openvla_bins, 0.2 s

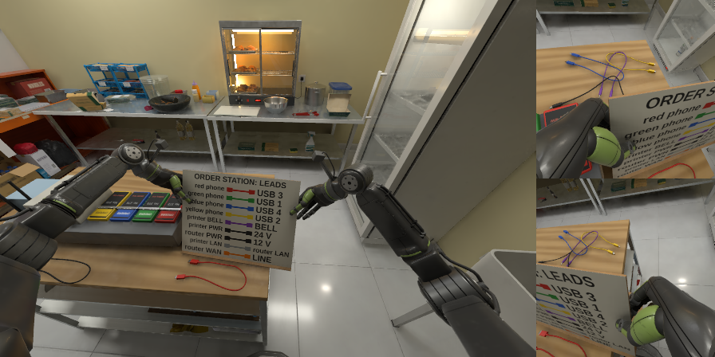R 81 105 583, -71 67 20, 14 -15 98, 0, tips 15 37 123, 21 49 125, 5 50 124, -12 47 122, -27 49 109. L -271 73 630, 57 82 4, -15 15 -98, 0, tips 15 -36 124, 21 -47 125, 3 -48 125, -12 -48 122, -28 -49 109. Base. Head 4 39. Camera 630, 0 -78 -63

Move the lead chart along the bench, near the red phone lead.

128 128 128 128 128 128 0 127 111 136 129 142 136 128 133 131 128 128 128 128 128 128 128 128 129 128 128 128 0 127 148 137 130 113 136 127 124 130 127 124 130 128 128 128 128 128 128 128 128
